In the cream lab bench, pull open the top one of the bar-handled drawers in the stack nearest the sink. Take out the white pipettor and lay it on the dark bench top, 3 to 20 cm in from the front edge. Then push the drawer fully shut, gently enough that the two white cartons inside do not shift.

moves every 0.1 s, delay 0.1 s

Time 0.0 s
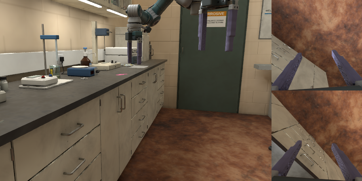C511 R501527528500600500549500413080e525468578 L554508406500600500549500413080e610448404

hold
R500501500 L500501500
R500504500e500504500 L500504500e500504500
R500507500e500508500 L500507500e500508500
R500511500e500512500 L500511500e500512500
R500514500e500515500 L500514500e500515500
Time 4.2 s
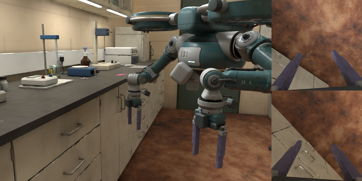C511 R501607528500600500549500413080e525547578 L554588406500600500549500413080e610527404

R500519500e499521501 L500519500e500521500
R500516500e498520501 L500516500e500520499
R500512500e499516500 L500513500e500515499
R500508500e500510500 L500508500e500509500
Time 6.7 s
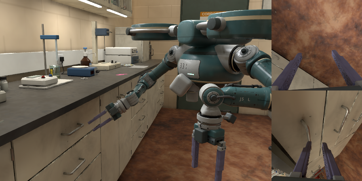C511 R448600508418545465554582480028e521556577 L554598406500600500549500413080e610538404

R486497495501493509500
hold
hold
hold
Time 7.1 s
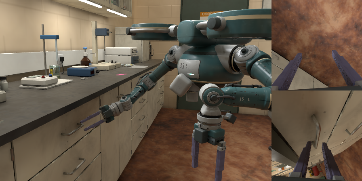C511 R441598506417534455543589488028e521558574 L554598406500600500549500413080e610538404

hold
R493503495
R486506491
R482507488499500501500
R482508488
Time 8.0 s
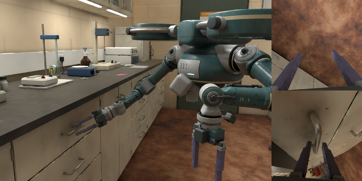C511 R432602500417533455542590487028e519561563 L554598406500600500549500413080e610538404

hold
hold
R500500500500500500472
hold
hold
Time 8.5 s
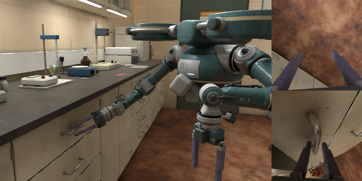C511 R432602500417533455542590487028e518561562 L554598406500600500549500413080e610538404

hold
hold
hold
hold
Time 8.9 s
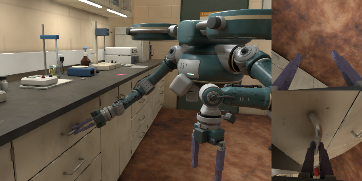C511 R432602500417533455542590487010e518561562 L554598406500600500549500413080e610538404

hold
R504502499
R511505497500501499500
R523507493
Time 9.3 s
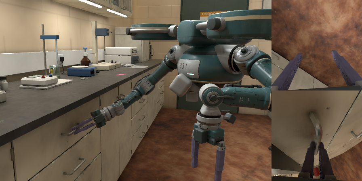C511 R432602500417533455542590488010e518561563 L554598406500600500549500413080e610538404

R539507489e512507509
R552507484e515509512
R557506483e517510510
R557506482
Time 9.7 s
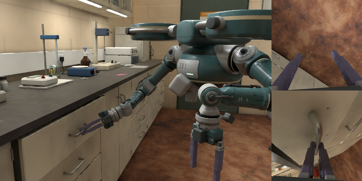C511 R441602497416533457542590488010e521562566 L553598406500600500549500413080e610538404

R557506482
R557506481
R558505481
R558505480
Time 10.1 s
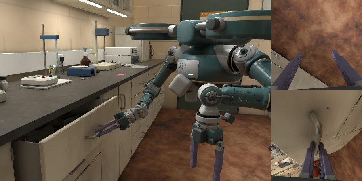C511 R462602491416533458542590488010e528567568 L553598406500600500549500413080e610538404

R558505480
R557505480
R558504479
R557504479
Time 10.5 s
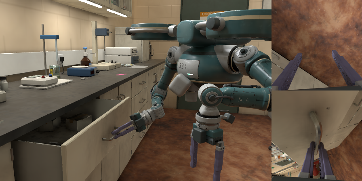C511 R478602487416533458541590488010e537572566 L553598406500600500549500413080e610538404

R555504480e523509489
R548503481
R539503484
R528503487
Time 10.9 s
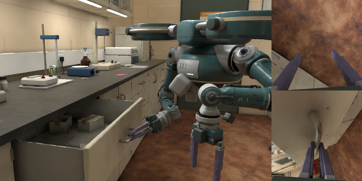C511 R496602482416533458542590488010e546575562 L553598406500600500549500413080e610538404

R517503490
hold
R508503492
hold
R508503492498498499522
R506502493
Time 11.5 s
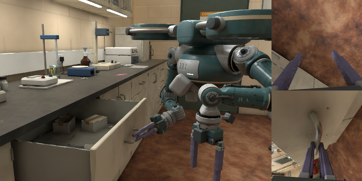C511 R501602480416533458542590488009e549576560 L553598406500600500549500413080e610538404

R504502493
R503501494
R502500495
R505497501500497501500
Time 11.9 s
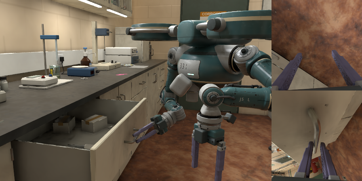C511 R502602479417534456543589487023e549576560 L554598405500600500549500413080e610538404

R512495505502493503500
R526492501503484505500
R533488495505476508500
R530482489506471510500
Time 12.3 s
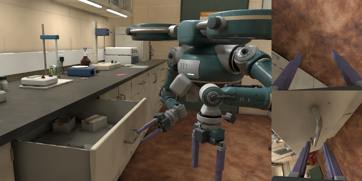C511 R507600479421532448541591494031e548575565 L554598406500600500549500413080e610538404

R521476485507470511500
R506468481507470511500e455478514
R493462479508471510500
R479458480509475508500
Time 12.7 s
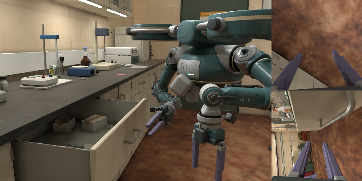C511 R516591474442528423526595516031e537568574 L554598406500600500549500413080e610538404

R471458483510480506500
R464462488511486503500
R458467493513491501500
R453473498517496499500
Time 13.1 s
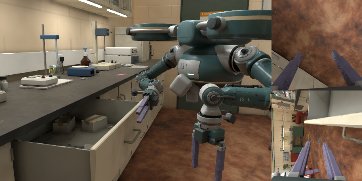C511 R503573467465537414509593537031e515553573 L554598406500600500549500413080e610538404

R450480504521499497500
R451490513526503495500
R453499522530505494500
R461509529532506494500
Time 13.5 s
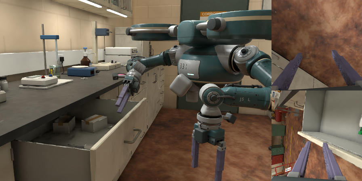C511 R483567470467563430513577563031e503533569 L554598406500600500549500413080e610538404

R465514532532507494500
R468514531529507495500
R471510526524506496500
R482505516514504498500
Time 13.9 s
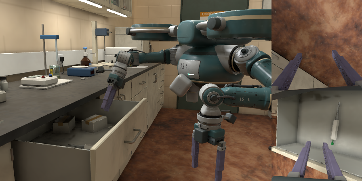C511 R469572482468588464525544586031e499524559 L554598406500600500549500413080e610538404

R493502507
R499501501501500500500
hold
hold
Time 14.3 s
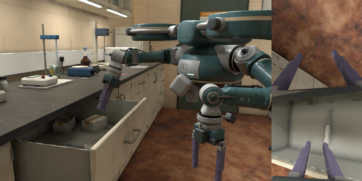C511 R466573485469591473527536589031e498522555 L554598406500600500549500413080e610538404

hold
R500512501503501501516
R499524501506501500500
R498537501509502500500
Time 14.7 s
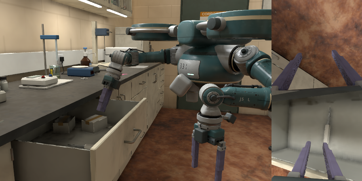C511 R466575485468592475527534590033e498522555 L554598406500600500549500413080e610538404

R497543501511502500500
R497547501512502500500
R497546502511502500500
R497539502509502500500
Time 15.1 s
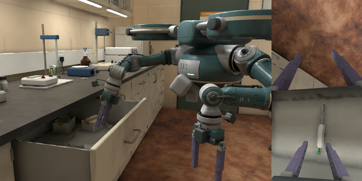C511 R465590486468594488529522593047e498528546 L554598406500600500549500413080e610538404

R498530501507501500500
R499517500504501500500
hold
hold
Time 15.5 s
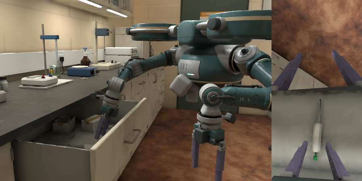C511 R464603486469595499532512594047e500534538 L554598406500600500549500413080e610538404

hold
R496510500
R492520500
R490527501500500499500
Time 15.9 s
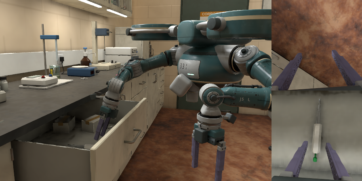C511 R463605486469595499532512594047e500534538 L554598406500600500549500413080e610538404

R490527500
R491524500
R494519500
R496510500
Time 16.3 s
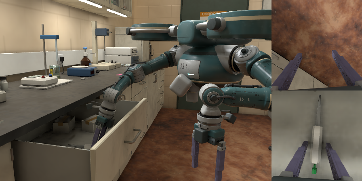C511 R459615486470595499532511594047e503539533 L554598406500600500549500413080e610538404

R498504500500501500500
hold
hold
hold
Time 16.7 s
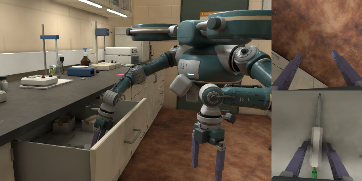C511 R458617486470595499533511594047e504541531 L554598406500600500549500413080e610538404

R500499500500500500460
R500499500500500500460
R500500500500500500460
R500500500500500500460
R500500500500500500463
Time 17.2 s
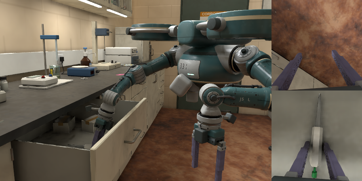C511 R458617486470595499533511594033e504541531 L554598406500600500549500413080e610538404

hold
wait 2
R500492500
R500479500e493486507
R500466500
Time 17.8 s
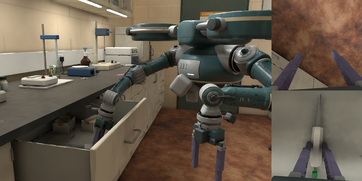C511 R458617487470595499533511594029e504540532 L554598406500600500549500413080e610538404

R499458501
R500465500
R500481500
hold
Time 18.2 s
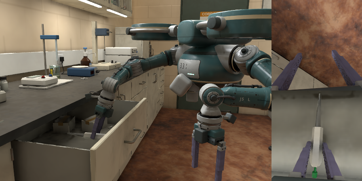C511 R458602487469595499533511594029e500532536 L554598406500600500549500413080e610538404

hold
hold
hold
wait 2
R500500499e502508500
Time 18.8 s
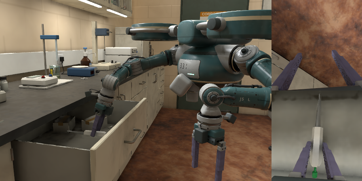C511 R458601487470595499533511594029e500532536 L554598406500600500549500413080e610538404

Re504514501
Re505517501
Re506517500
Re506516499
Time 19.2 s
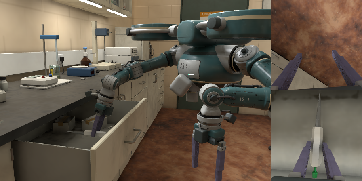C511 R458601486470595499533511594029e501536536 L554598406500600500549500413080e610538404

Re507515499
R502496504500503500500
R506487511498511499500e501506510
R511477519496520499500e497500520
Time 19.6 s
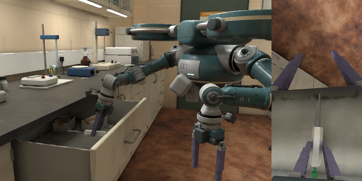C511 R459601487470595499534511593029e503542536 L554598406500600500549500413080e610538404

R516470526494528498500e496498525
R519467530494531498500e496496526
R520463532495532499500e496493526
R519460534496531500500e494484527
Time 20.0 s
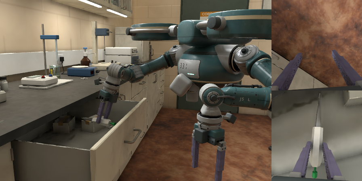C511 R464590496472596502563517576029e502542545 L554598406500600500549500413080e610538404

R515457535496529502500e492473527
R510458537497526503500e494468530
R503460539498524504500e497466531
R496462542499522504500e500470528
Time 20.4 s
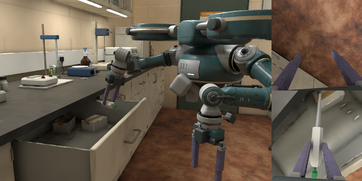C511 R471571511470595508588525541029e500533557 L554598406500600500549500413080e610538404

R487466543499519504500e503478525
R479472544499517504500e506485525
R471478544500515504500e506490520
R467484544501513503500e505491515
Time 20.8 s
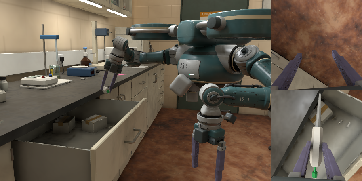C511 R465559528467593514594530517029e501524568 L554598406500600500549500413080e610538404

R464490543502512502500e504486513
R462494542502511501500e502484508
R461498541503511500500e498489499
R461502540503510498500e496493490 Le500500500
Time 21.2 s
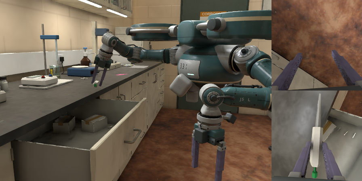C511 R451555546469593522595531502029e503519573 L554598406500600500549500413080e610538404

R463508536504509497500
R468512531504507498500
R478518522504505499500
R487520512
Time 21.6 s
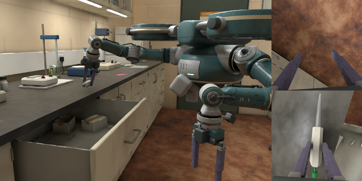C511 R437558560476593529596527492029e500517567 L554598406500600500549500413080e610538404

R494517504502501500500
R498510500
R500505500
hold
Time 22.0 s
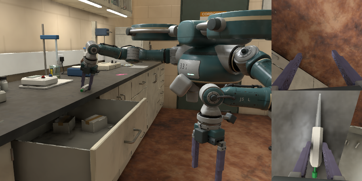C511 R435564561477592531596527491029e499519564 L554598406500600500549500413080e610538404

hold
R500501500500500500517
hold
hold
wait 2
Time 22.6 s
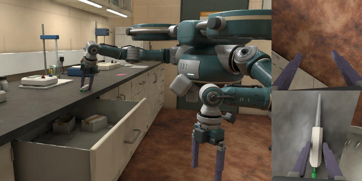C511 R435564562477592531596527491035e500519564 L554598406500600500549500413080e610538404

hold
R503498499
R505488498
R505477496
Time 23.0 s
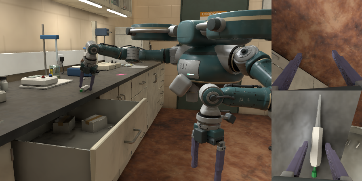C511 R435564562477592531596527491046e500519564 L554598406500600500549500413080e610538404

R504469495
R504472495
R503484498
hold
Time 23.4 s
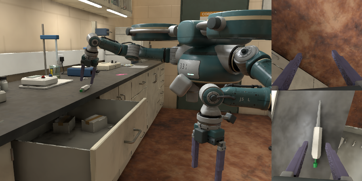C511 R437554560477592531596527491046e499514564 L554598406500600500549500413080e610538404

hold
hold
R506509484494496503460
R513517467488493505460
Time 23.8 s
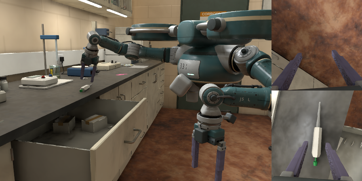C511 R437552560476592531596528491046e499514563 L554598406500600500549500413080e610538404

R523521457485492506460
R529519452485493504500
R534515450486494502460
R537512449488495500464
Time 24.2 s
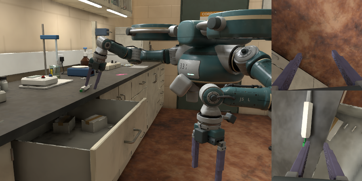C511 R446560542467594510594534495031e503520573 L554598406500600500549500413080e610538404

R538508450489495499500
R539506450490495498500
R538503451491495497500
R539502450492496497500
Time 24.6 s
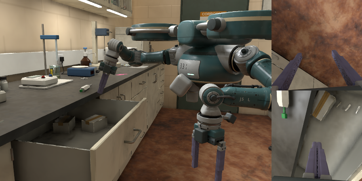C511 R461563523467594495594533497000e504524574 L554598406500600500549500413080e610538404

R538502451493496498500e492503478
R539502451494496498500
R537502452495496499500
R537503452495497499500
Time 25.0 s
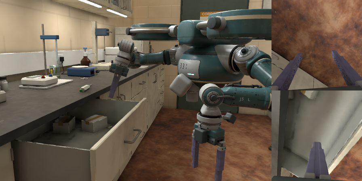C511 R476564503470594485595530499000e500526566 L554598406500600500549500413080e610538404

R536506452496497500500
R535509451496498500500e497502457
R533515452498499502500e499500456
R528521455499500504500e503503456
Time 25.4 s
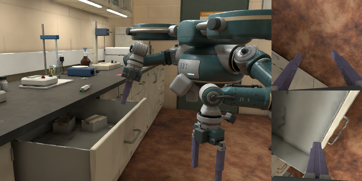C511 R489566486470593480595531501000e498528550 L554598406500600500549500413080e610538404

R522531459502501506500
R515537465503502507500
R503538478504503508500
R492532490504503508500
